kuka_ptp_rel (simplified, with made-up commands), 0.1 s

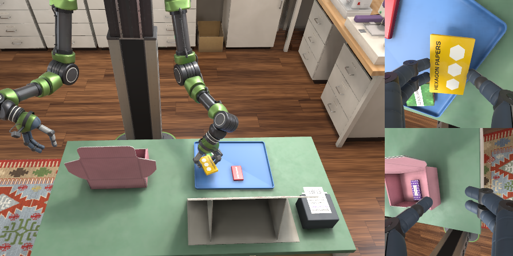R joints 28 14 96 70 -112 88, 543 -255 1057, 24 37 -90, 0 -93 -38, 48, tips 0 -33 145, 12 32 146, -12 32 146. L joints 24 13 84 39 -96 92, 539 382 908, 1 1 -100, 37 -93 0, 51, tips 0 34 145, 12 -33 146, -12 -34 146. Torso joints 750. Base. Camera 1308 270 1971, -68 4 -74, 4 100 1

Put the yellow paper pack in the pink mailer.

R: GRIP(48.2)
L: PTP_REL {A1 -1.59, A2 -1.05, A3 3.15, A4 0.02, A5 -1.50, A6 1.31}
L: GRIP(36.1)
